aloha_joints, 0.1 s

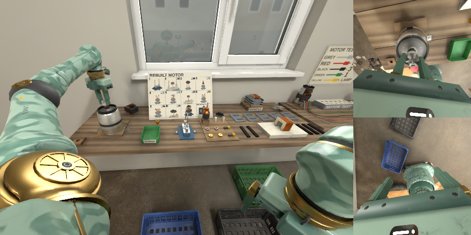R joints 127 11 -100 111 -101 93 -111, 409 12 123, 1 0 -100, 0 -100 0, 110. L joints 62 99 -33 54 137 -134 39, 296 758 178, -2 -2 -100, 53 -85 0, 33. Torso joints 181. Base. Head 50 32. Camera 196 68 455, 55 65 -53, 77 -64 0
[1.073, 1.723, -0.572, 0.937, 2.387, -2.339, 0.686, 0.30, 2.219, 0.189, -1.743, 1.939, -1.760, 1.620, -1.941, 1.00, 0.181, 0.000, 0.000, 0.000, 0.873, 0.558]

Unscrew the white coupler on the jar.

[0.937, 1.752, -0.512, 0.939, 2.394, -2.245, 1.150, 0.21, 2.218, 0.187, -1.744, 1.934, -1.759, 1.621, -1.944, 1.00, 0.181, 0.000, 0.000, 0.000, 0.872, 0.558]
